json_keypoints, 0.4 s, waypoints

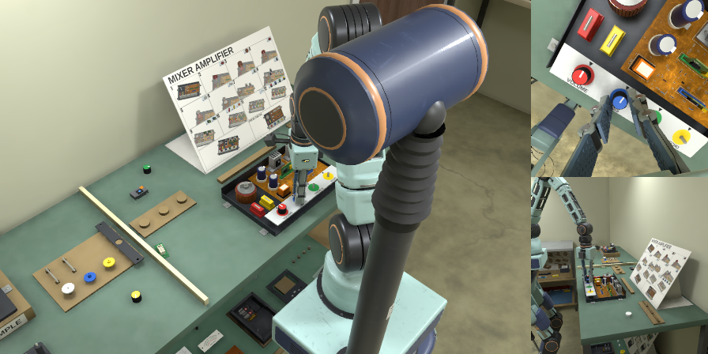R 361 -216 911, 1 1 -100, 77 -64 0, 26. Base. Camera -273 573 1904, 51 -53 -68, -72 -70 1
{"arm": {"points": [359.9, -216.4, 1031.2, 343.1, -200.8, 911.2, 378.4, -230.4, 911.2]}, "base": [0.0, 0.0, 0.000]}

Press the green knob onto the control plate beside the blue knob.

{"arm": {"points": [379.4, -206.8, 1071.5, 360.7, -185.9, 951.5, 401.3, -224.5, 951.5]}, "base": [0.0, -0.2, 0.000]}
